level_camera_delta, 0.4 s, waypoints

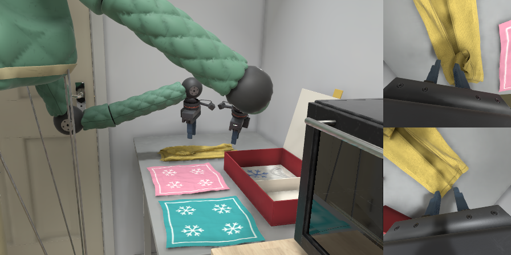R 192 426 1400, -6 93 35, 34 -31 89, 32. L 6 416 1425, 1 99 15, -33 14 -93, 32. Base. Camera 506, 0 26 97, 100 -1 0

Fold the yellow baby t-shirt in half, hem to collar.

R503498488488548515500 L541498547476551498500 B500500500
